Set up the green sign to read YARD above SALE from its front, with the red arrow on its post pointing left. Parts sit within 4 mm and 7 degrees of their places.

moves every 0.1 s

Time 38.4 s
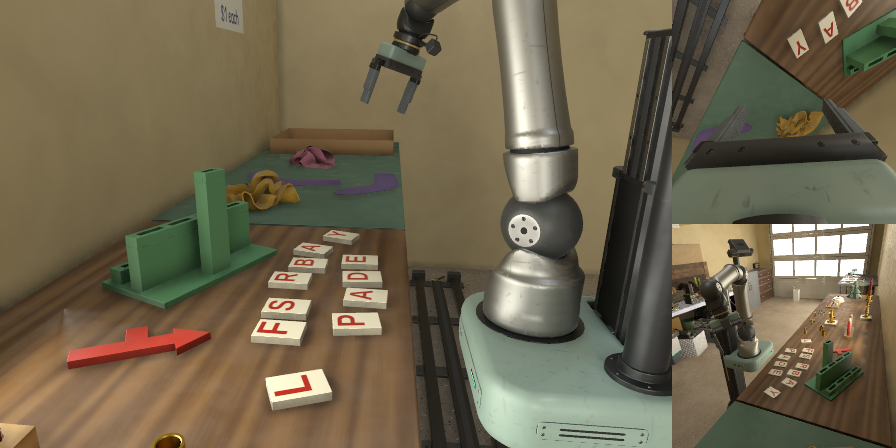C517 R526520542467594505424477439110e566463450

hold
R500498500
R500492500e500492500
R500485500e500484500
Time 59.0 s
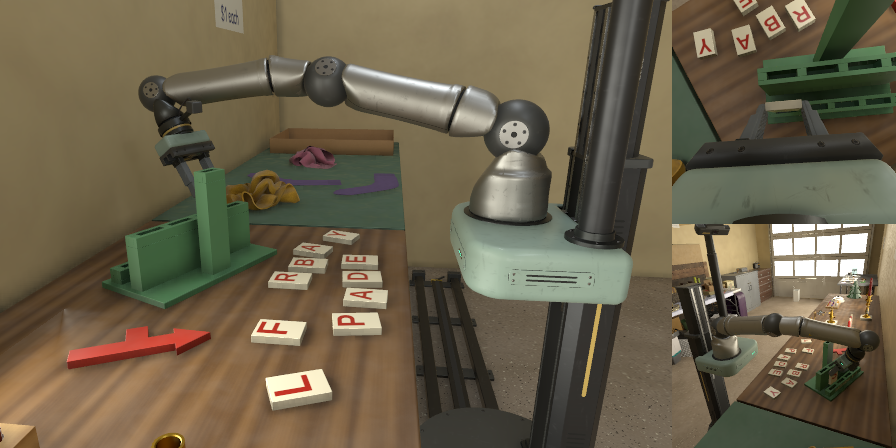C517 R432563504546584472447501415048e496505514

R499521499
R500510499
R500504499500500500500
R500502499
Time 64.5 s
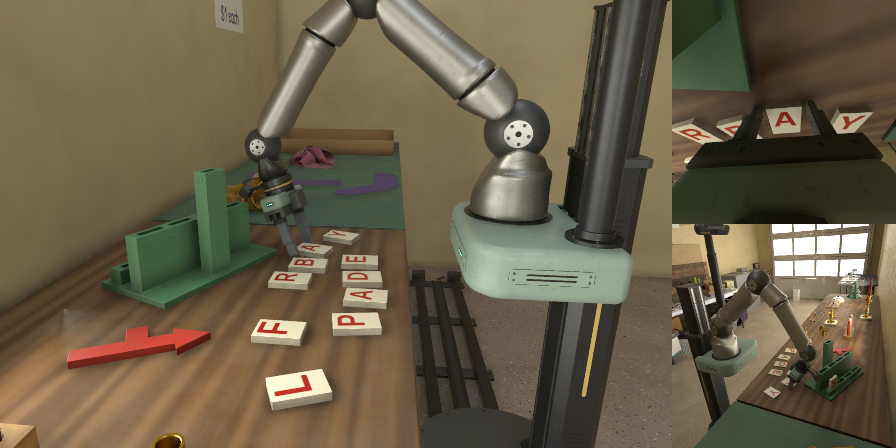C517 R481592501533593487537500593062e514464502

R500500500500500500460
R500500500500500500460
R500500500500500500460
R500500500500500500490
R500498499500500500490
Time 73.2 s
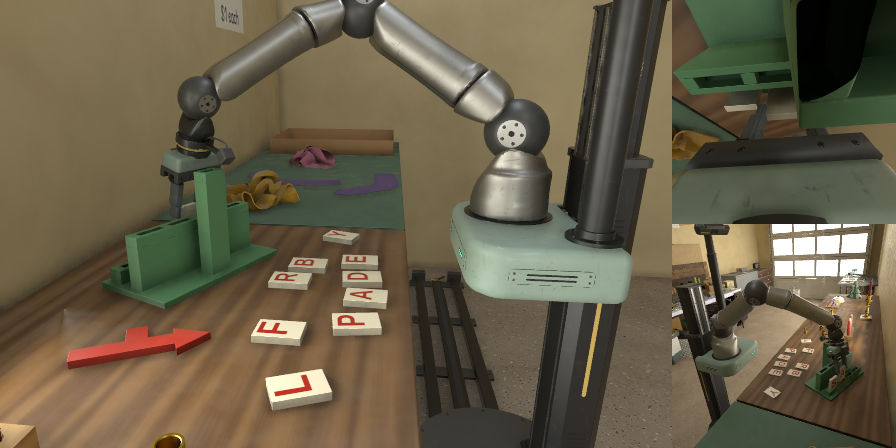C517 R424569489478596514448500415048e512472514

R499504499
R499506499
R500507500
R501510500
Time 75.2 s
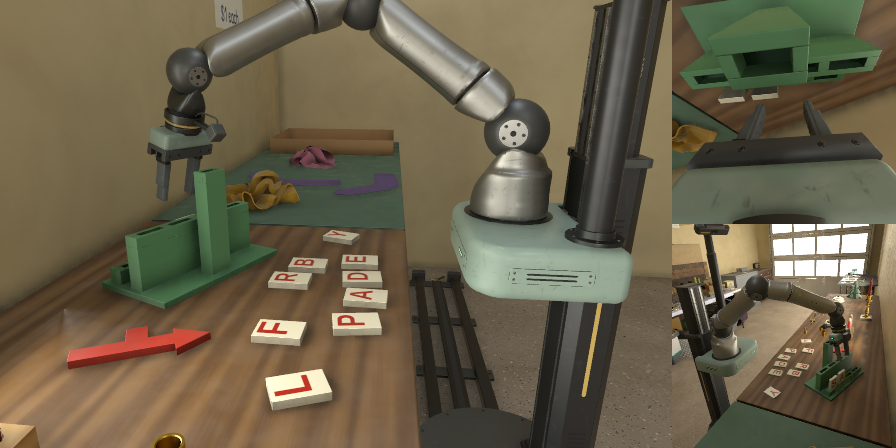C517 R422556476477596513446499416054e512469509

R487495443497513501500
R489503442495522503500
R492509442494529504500e484516461
R496511441492533505500
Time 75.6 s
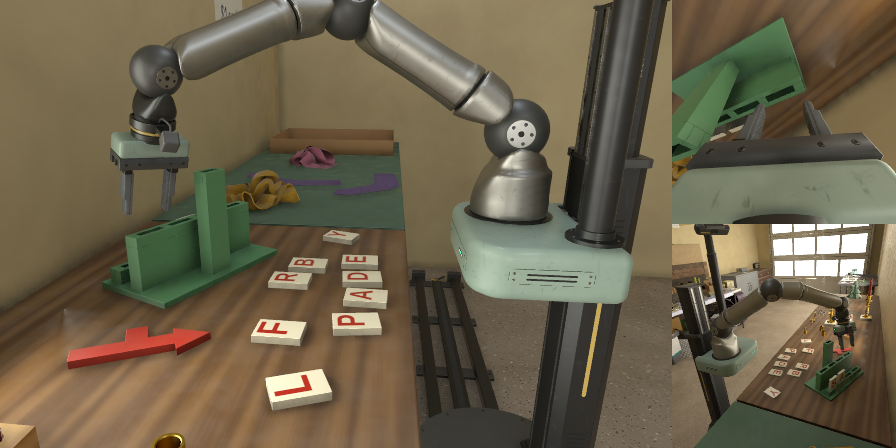C517 R418558450478597514420490441054e504474492

R501513442492534506500
R507513442492535505500
R513514443492536503500
R518515445492536500500
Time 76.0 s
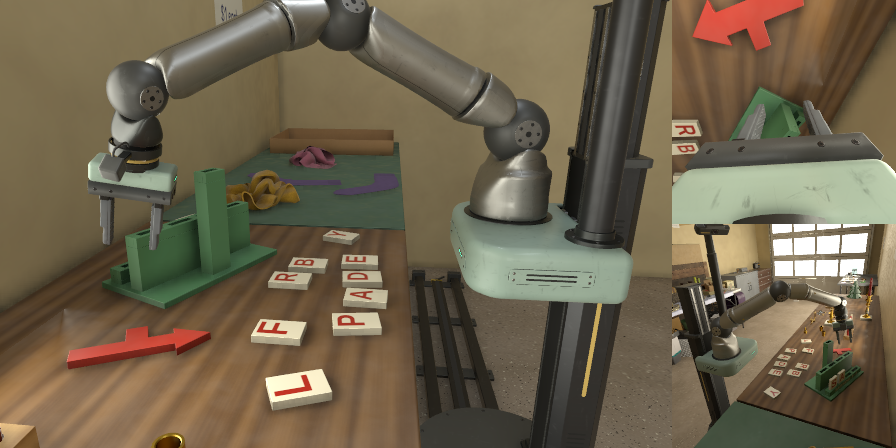C517 R422564424480597514402481493054e502479473

R525514447493536496500
R531515449494536492500
R537514452496537491500
R541514455498537490500
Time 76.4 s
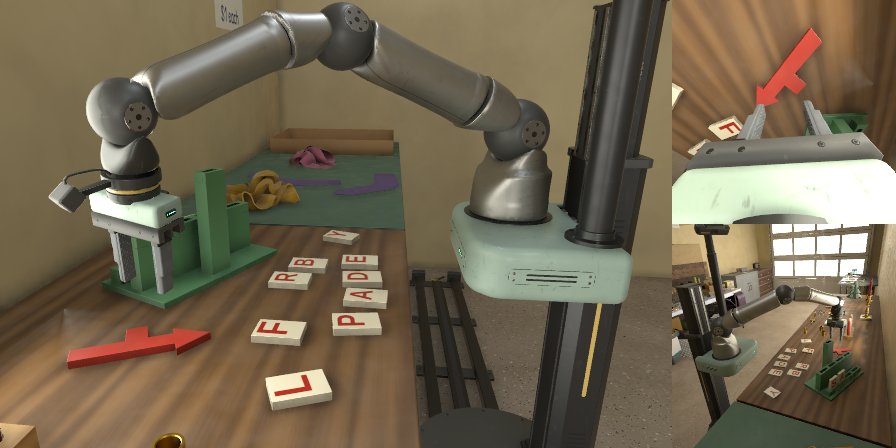C517 R437570402499599513412493548054e501487456

R545513459500537490500e501517474
R548513463502537489500
R552512466504536489500
R554512469506534489500
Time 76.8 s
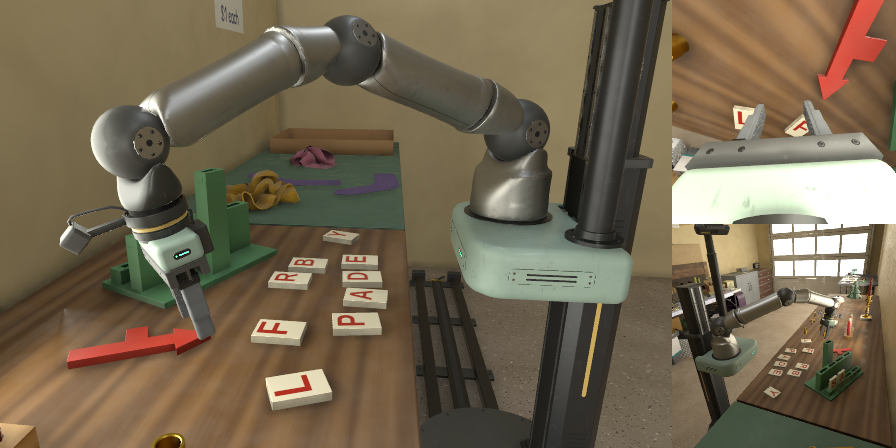C517 R459576386522597511451501587054e503493446

R553513473506527490500
R551514477504518492500
R541514483502510495500
R527513489
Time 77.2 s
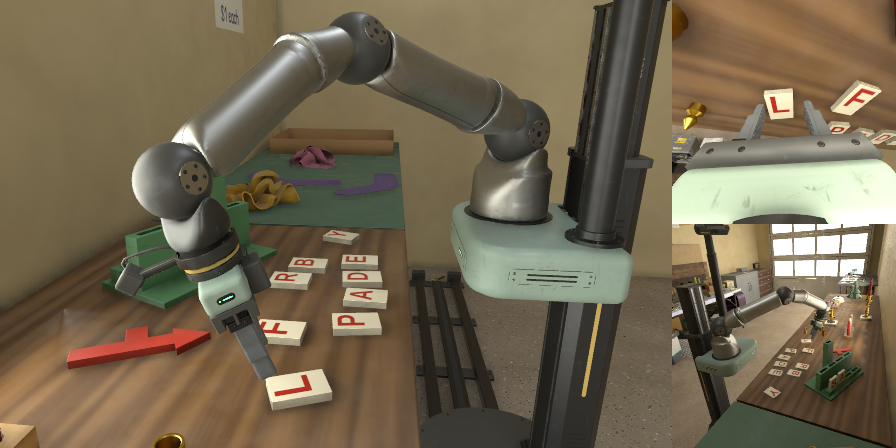C517 R478581377534594510473500596054e506492440

R513509495
hold
hold
hold
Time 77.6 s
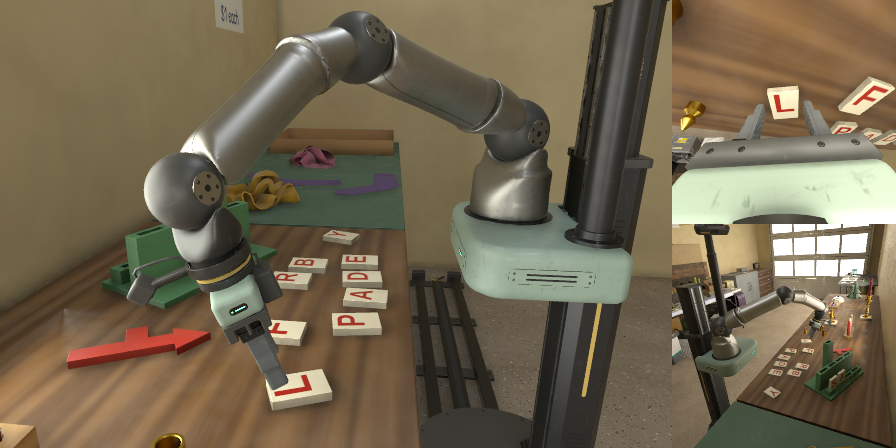C517 R481584376534593510473500596054e507492440

R500510500500500500508
R501519500
R501520500
R500515500
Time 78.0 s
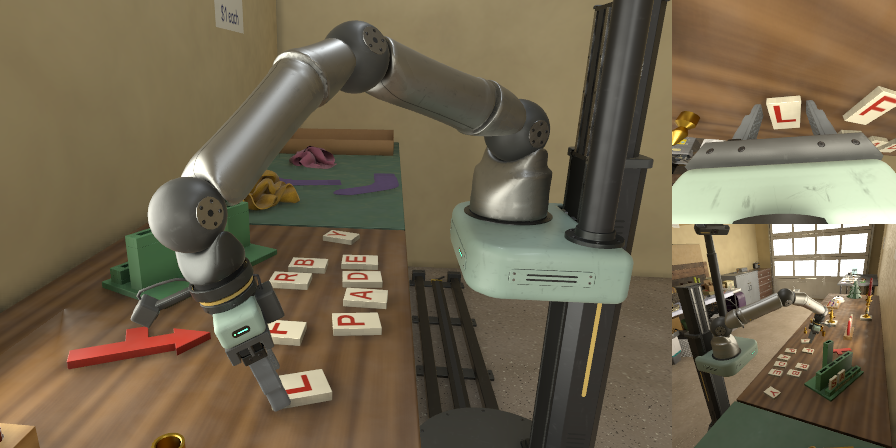C517 R482591376534593510473500596062e506495439

R500509500
hold
hold
hold
R500500500500499500460
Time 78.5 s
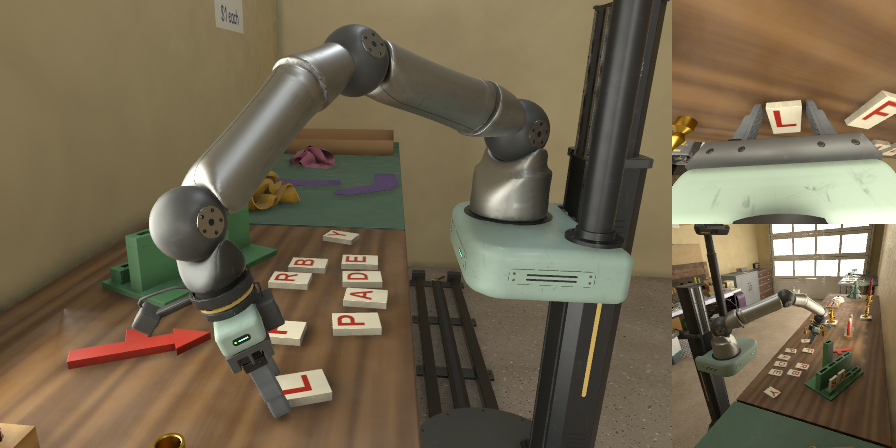C517 R482592376534593510473500596062e505497438

R500500500500499500460
R500500500500500500460
R500500500500500500490
R500498500500500500490
R499488501499500500490e498495505
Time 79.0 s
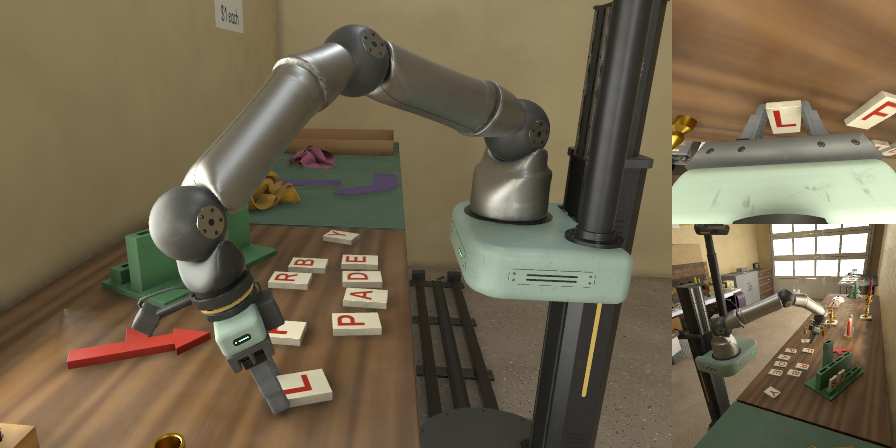C517 R482592376534593510472500596048e506497438

R496477504497500501500
R488471513490500507500
R481470521482499513500
R476473526477498518500
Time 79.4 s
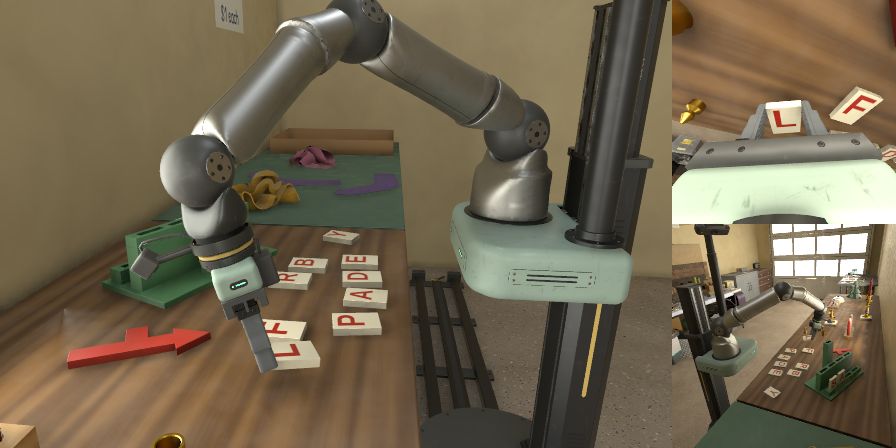C517 R477580381524597495471512595048e506482452

R474478526475497521500
R473481528476497524500
R471483531478498526500
R469487533481498529500
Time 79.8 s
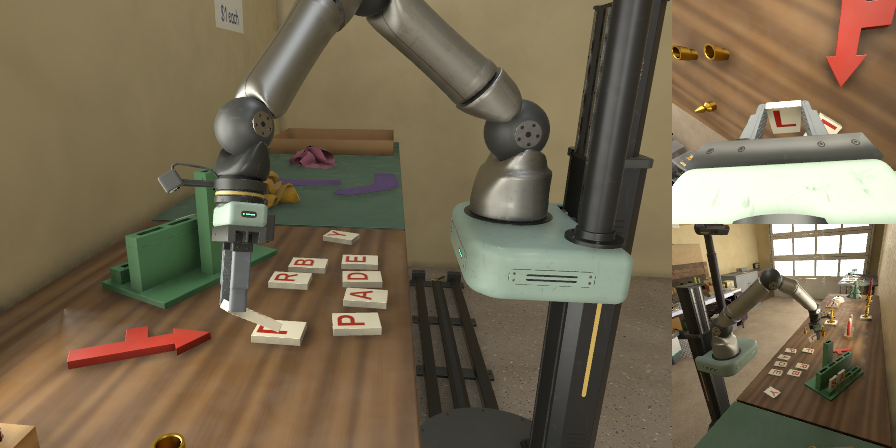C517 R464572394490592461459532585048e512464477

R468490535485499532500
R469495536488500533500
R470498535491501534500
R470501535494503535500
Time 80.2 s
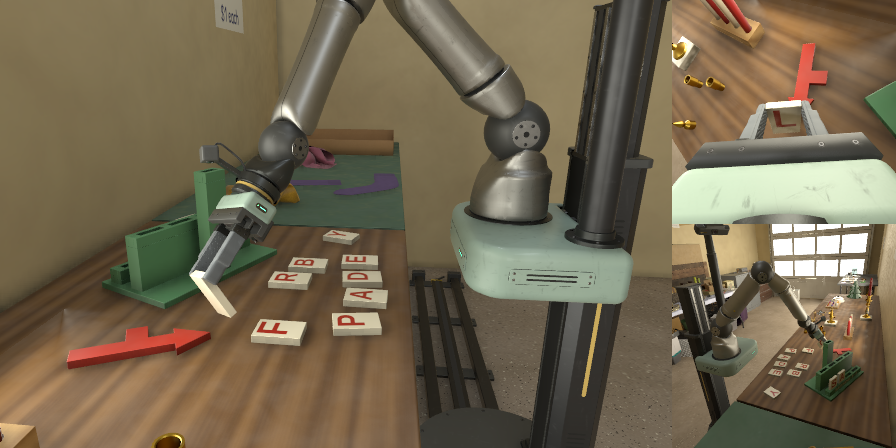C517 R451570410450567445444523579048e519457478

R470504535496505534500
R474512533498506528500
R479518527499505520500
R488518515500502511500
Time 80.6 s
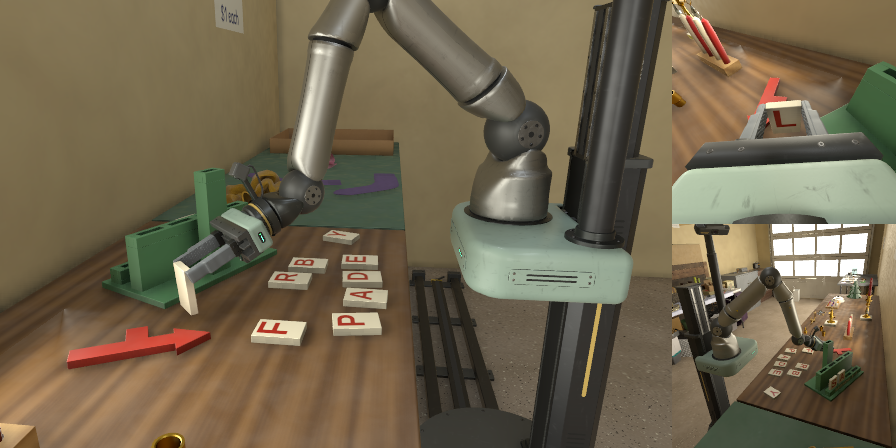C517 R440574424424538447444502583048e511466471

R495515506500501504500
R499508501
hold
hold
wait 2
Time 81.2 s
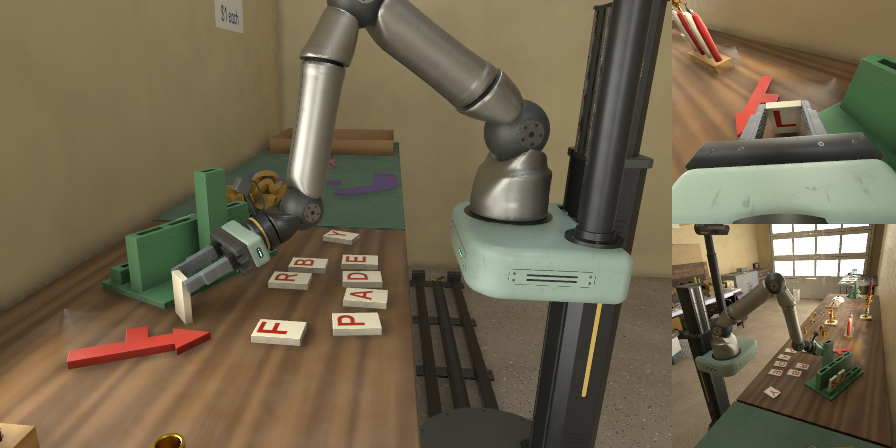C517 R439578426422535448444500583048e508471471

R500501499500500500511
hold
hold
hold
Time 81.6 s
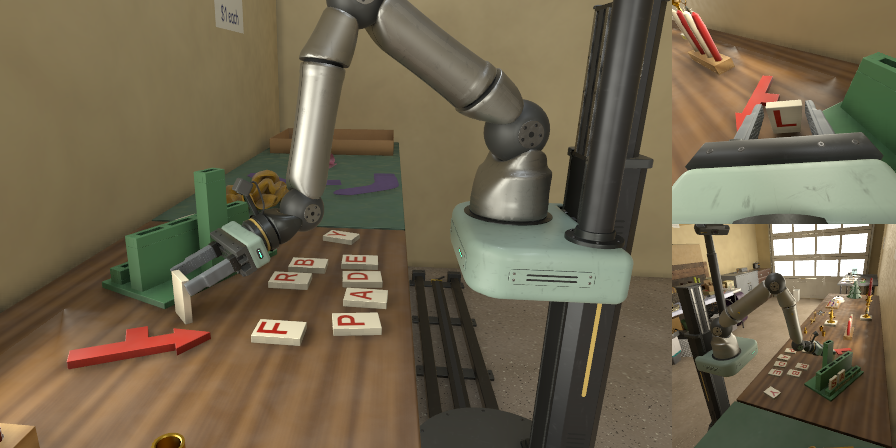C517 R439578426422535448444500583059e507471471

R500500500504500494500
R499501500510500485500
R500501499515500478500
R500501499517500473500
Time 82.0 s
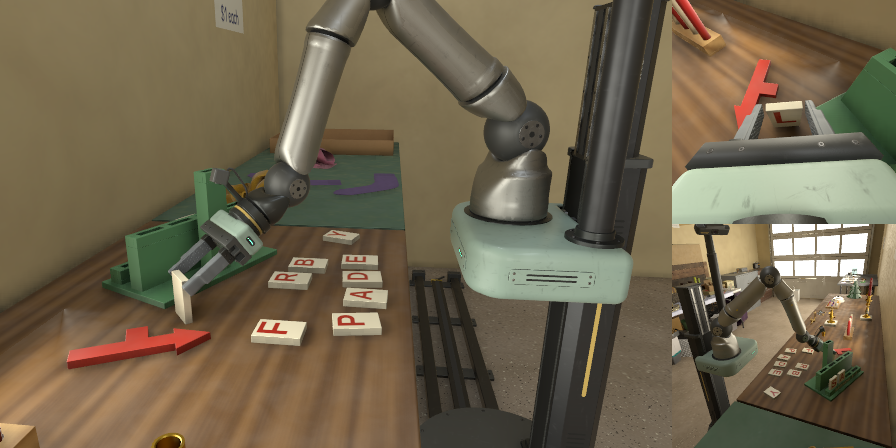C517 R439579425435561456444500583059e513464470

R501501500519500471500
R500502503520500472500
R500502502519500472500
R500502502519500471500
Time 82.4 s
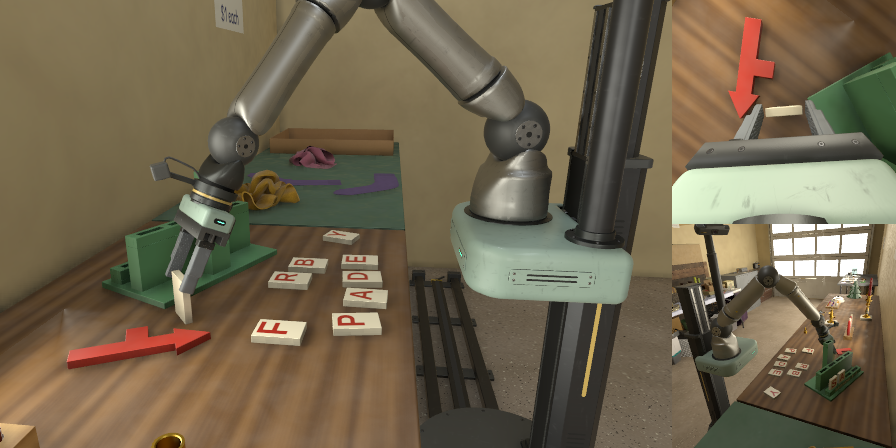C517 R438579426468592479444500583059e514463475

R501502501520500471500
R502503500520500471500
R501502500518500472500
R501501501516500475500
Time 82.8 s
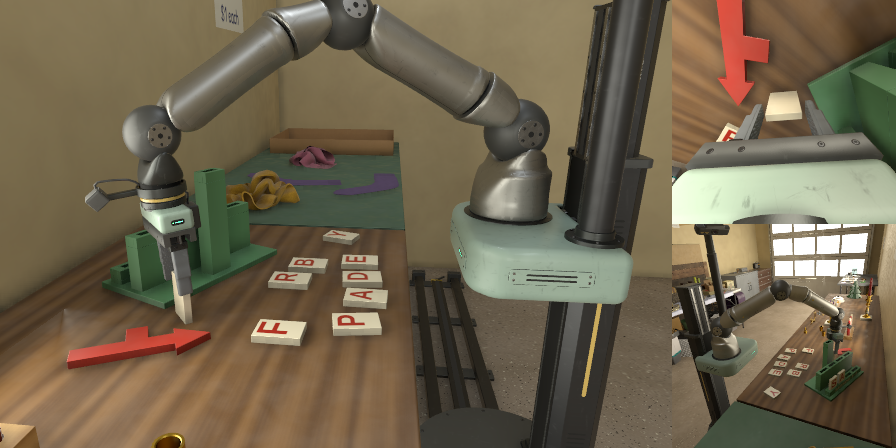C517 R438579426510599506444501583059e502479468

R501500501512500482500
R501501500507500492500
R501500501
hold
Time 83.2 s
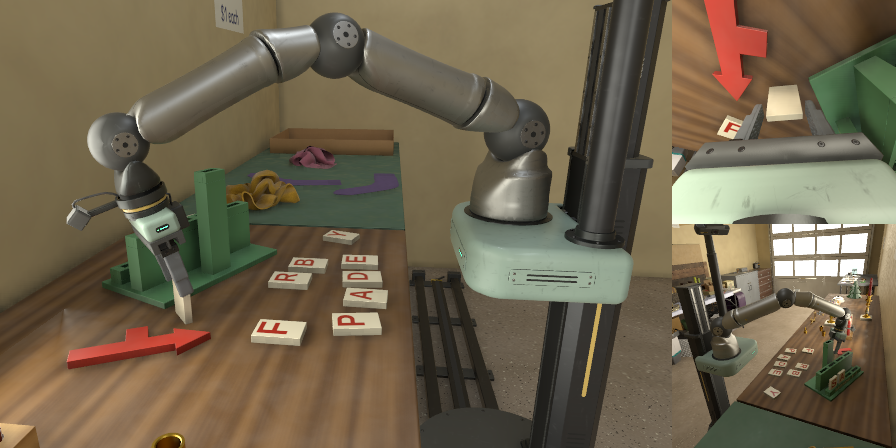C517 R439579426521597515444500583059e498491461

hold
R500501500500500500460
R500500500500500500460
R500500500500500500490
R500500500500500500490
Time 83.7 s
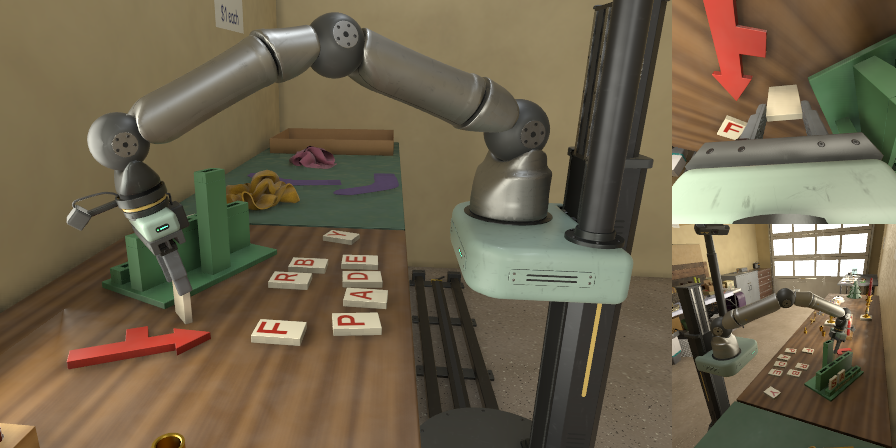C517 R439580426521597515444500583048e498490461

R500494500500500500490
R499482500
R497469504498493503500
R493459512496481507500
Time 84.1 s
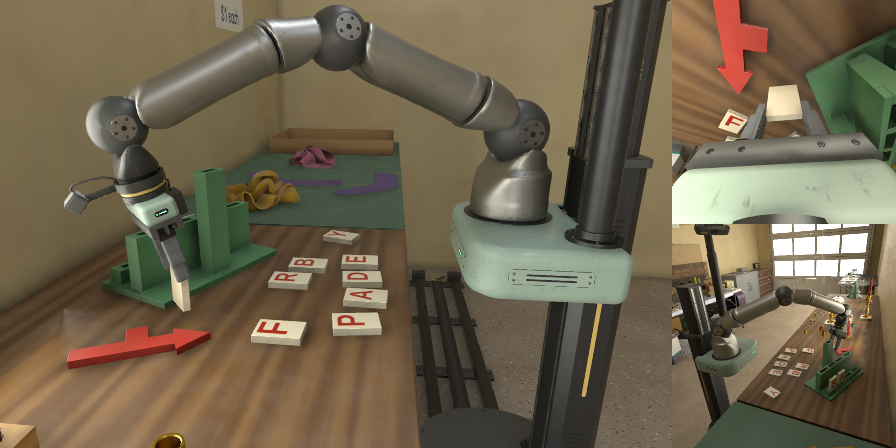C517 R438572426519597514441500580048e500486462

R488454522496469510500
R484457530498461511500
R481463536500457511500
R479468541502456511500
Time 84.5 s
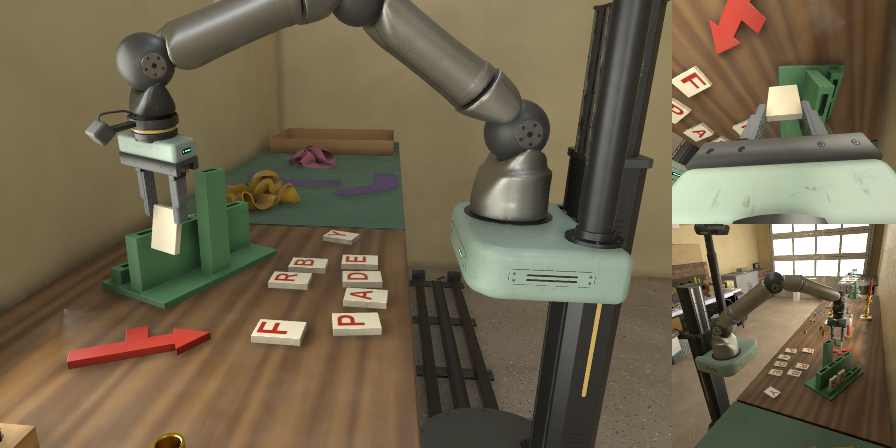C517 R431553439494599514408489537048e509468474

R478475545505455508500
R478481549508454503500
R478492552509454499500
R479506551509454496500
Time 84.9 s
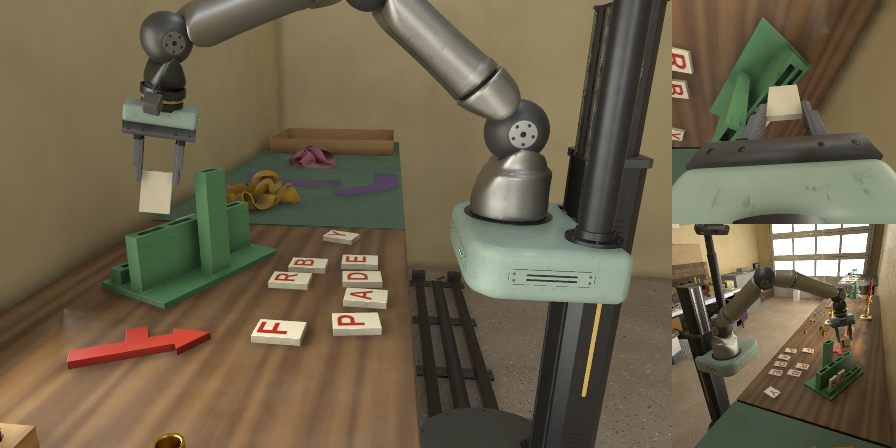C517 R422545460478597514407484467048e513463489

R483523542510456494500e487520532
R488541528510459494500
R493546517508467496500
R497539507504481498500
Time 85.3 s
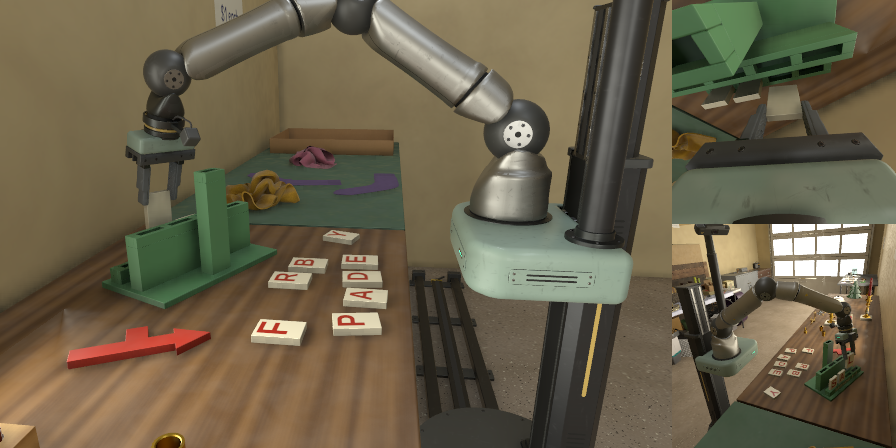C517 R416560474478597514442498419048e507472500

R500526502502492499500
R500514500
R500505499
R500502499
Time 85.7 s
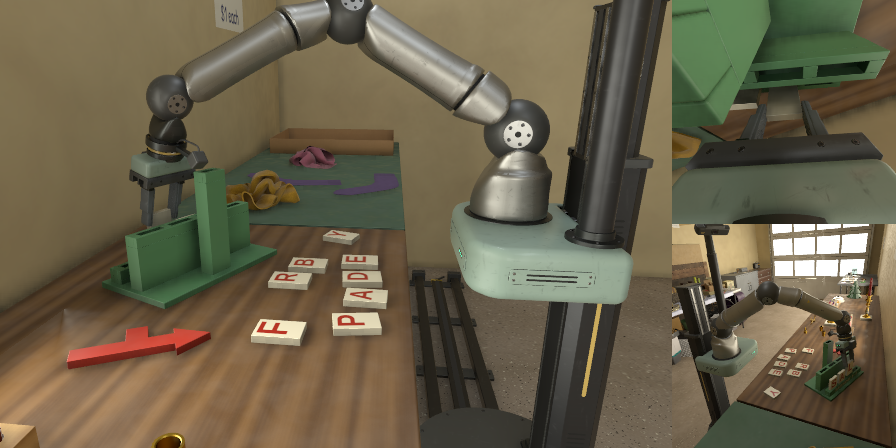C517 R416568475478597514448500415048e505475500

R500502500
hold
hold
hold
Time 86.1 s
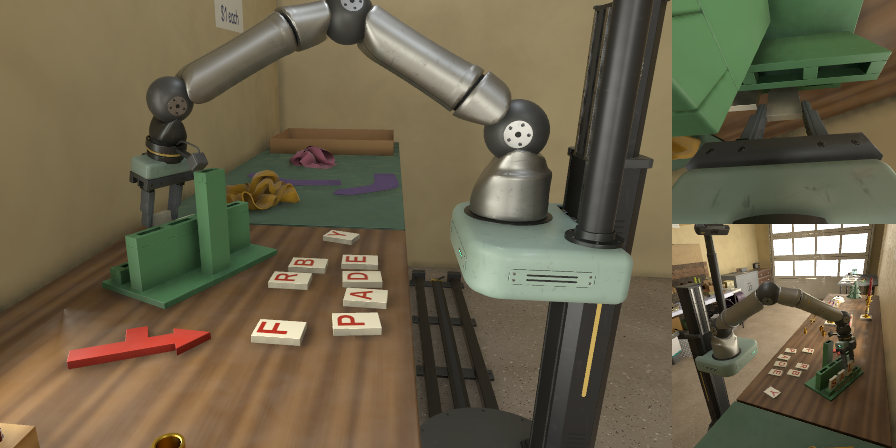C517 R416569475478597514448500415048e505476500

R500494500
R500488500
R498488501498500497500
R497492502497500495500
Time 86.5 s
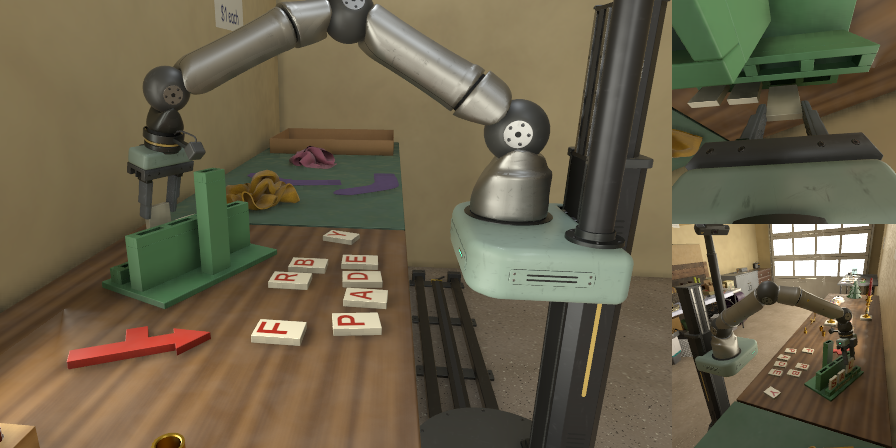C517 R415564475481597512448500415048e505475501

R498497502498500496500
hold
hold
hold
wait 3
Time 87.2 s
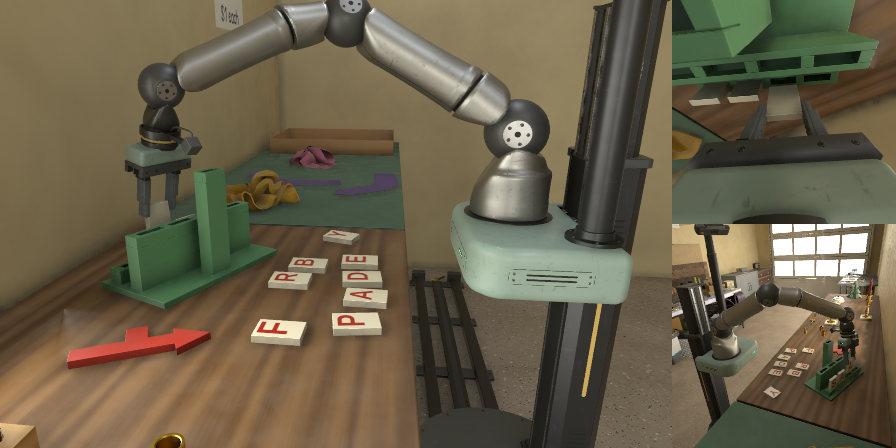C517 R415564475483598511448500415048e504477501

R502509499501500503500
R505517497502500506500
R504512497
R502504499500500501500
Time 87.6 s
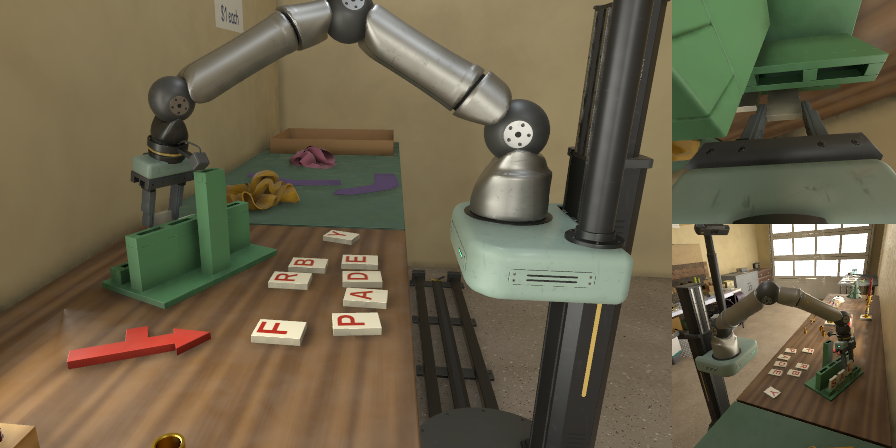C517 R416569474477597513448499415048e505475500

hold
R500500500
hold
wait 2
R500493500
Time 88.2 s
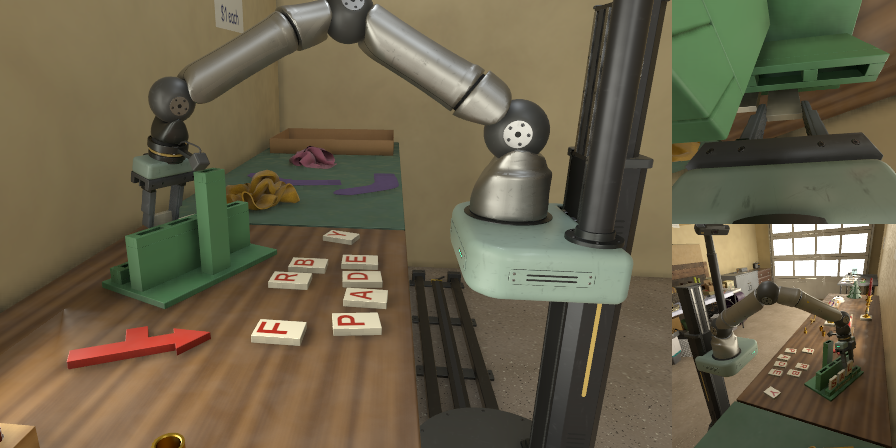C517 R416569474477597512448499415048e505475501

R499487500
R497488501498500496500
R495494502495500493500
R497499502496500495500
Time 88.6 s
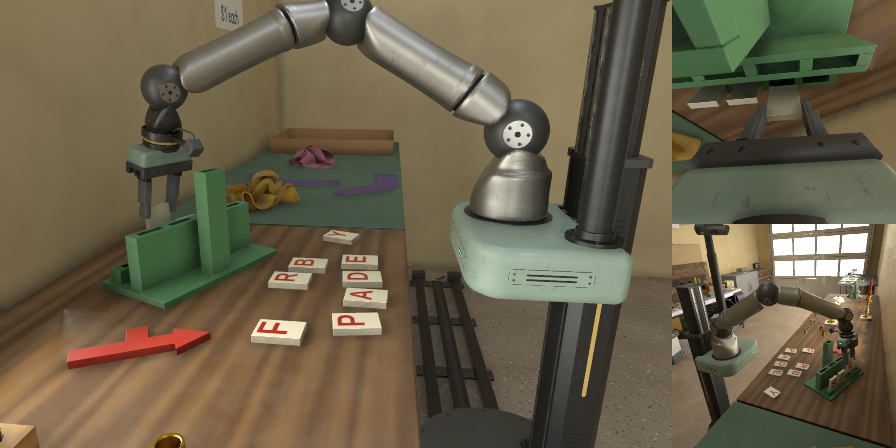C517 R415564475483598509448499415048e504477502

hold
hold
hold
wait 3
R499501500
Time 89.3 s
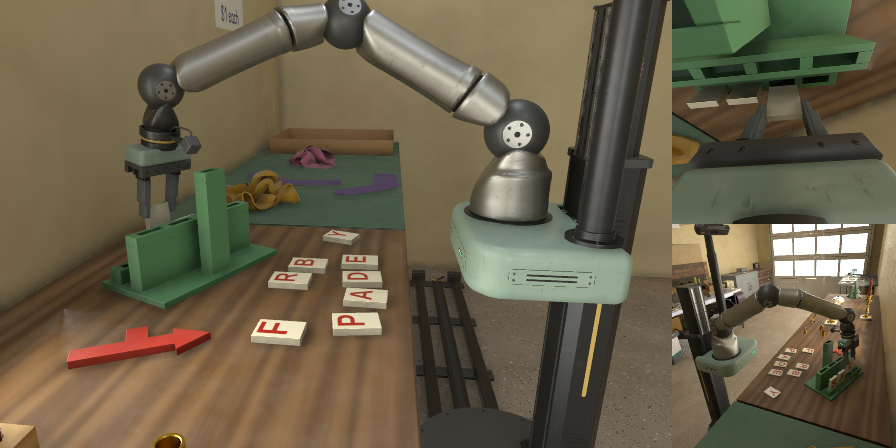C517 R415564475484598508448498415048e504478502

R499503500
R499506500
R500508500
R500509500
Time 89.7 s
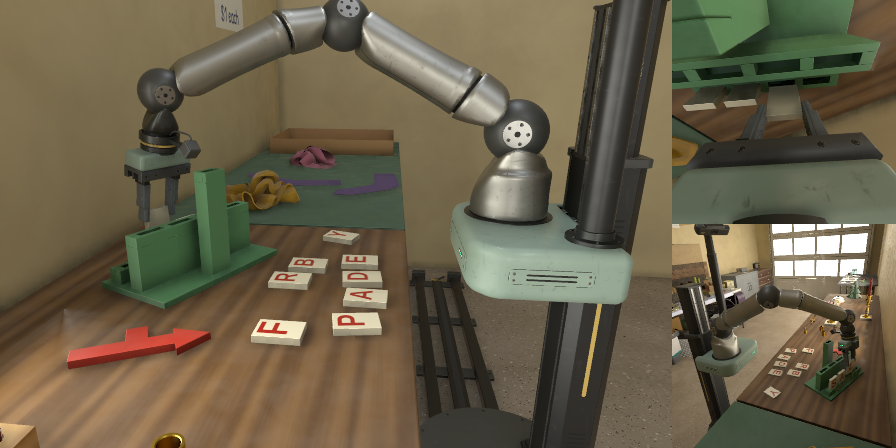C517 R415567475484598508448499415048e503479502

R500510500
R500508500
R500505500
hold
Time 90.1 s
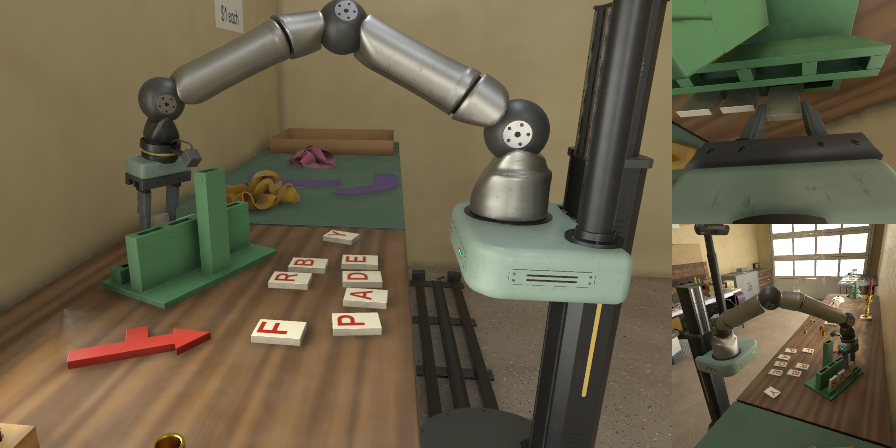C517 R415570475484598508448498415048e502480502

R500502501
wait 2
R500502500501500500510
R500502500501500500506
hold
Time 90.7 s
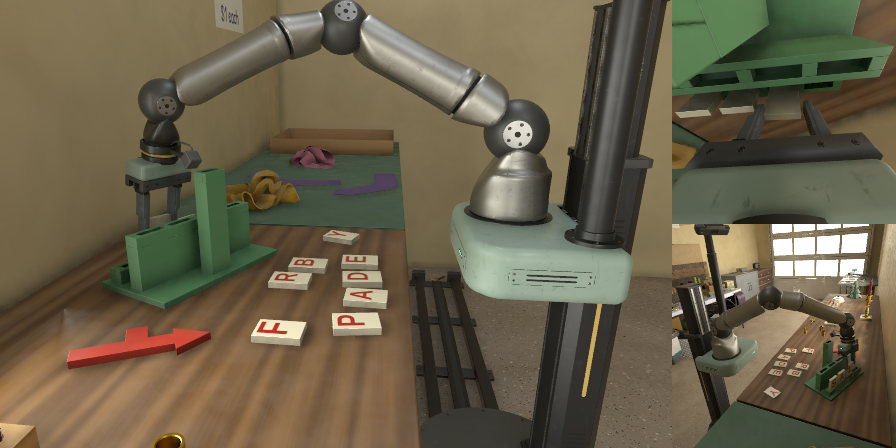C517 R415571475484598509448499415054e502480502

hold
R502492501500501500500
R505478502499502500500
R515470508498510501500
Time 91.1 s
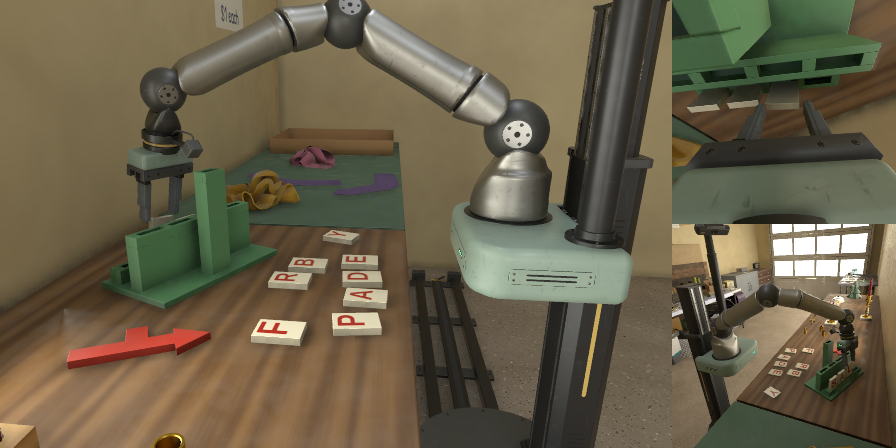C517 R416564476484598508445498417054e504477502

R529470518496523502500
R540476524494535503500
R546486526493543503500
R549496524493546503500
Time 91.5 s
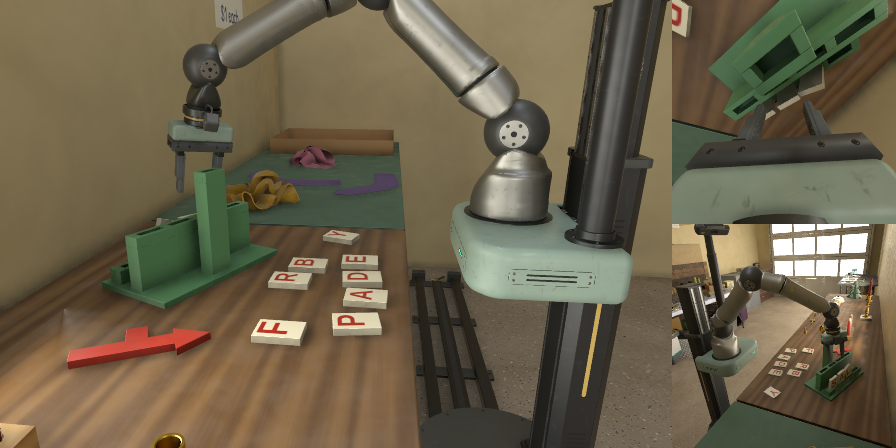C517 R434556486484598508409488459054e519460506

R551502521492547503500e538467498
R553506516492548502500e534472495
R554510511493547500500
R553512506494545495500
